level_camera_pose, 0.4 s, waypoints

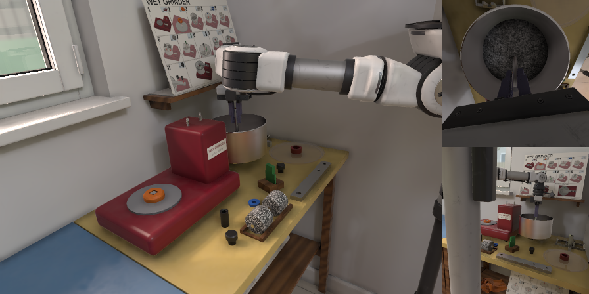R 28 311 996, 0 100 0, 93 0 -37, 12. Base. Camera 498, -3 38 92, 100 8 0
R507578499500600500593500463012 B500500500

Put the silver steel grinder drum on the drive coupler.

R527555475500600501595500469000
